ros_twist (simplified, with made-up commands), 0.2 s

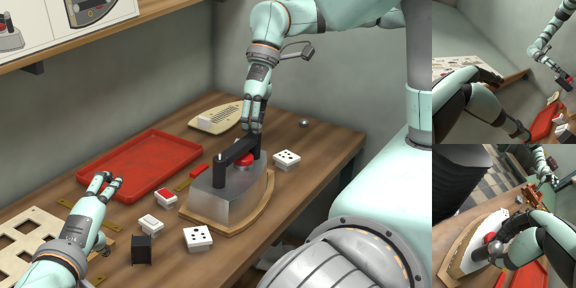R 460 -269 140, -1 0 -100, -19 98 0, 28, tips 13 19 104, 20 60 105, 5 60 105. L 448 138 165, 34 -78 -53, -22 48 -85, 81, tips 13 10 103, 18 -89 104, 3 -90 105. Base. Camera -43 596 650, 49 -72 -49, -82 -58 3

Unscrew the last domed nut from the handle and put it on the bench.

right_twist: {linear: {x: 0.007, y: 0.000, z: -0.002}, angular: {x: -0.02, y: -0.02, z: 0.09}}
right_gripper: {position: 0.024}
right_thumb: {thumb_x: 0.000, thumb_y: 0.015, thumb_z: 0.000}
right_index: {index_x: 0.000, index_y: -0.012, index_z: 0.000}
right_middle: {middle_x: 0.000, middle_y: -0.009, middle_z: 0.001}
left_twist: {linear: {x: 0.000, y: 0.000, z: 0.000}, angular: {x: 0.00, y: 0.00, z: 0.00}}
left_gripper: {position: 0.081}
left_thumb: {thumb_x: 0.000, thumb_y: 0.000, thumb_z: 0.000}
left_index: {index_x: 0.000, index_y: 0.000, index_z: 0.000}
left_middle: {middle_x: 0.000, middle_y: 0.000, middle_z: 0.000}
cmd_vel: {linear: {x: 0.000, y: 0.000}, angular: {z: 0.00}}
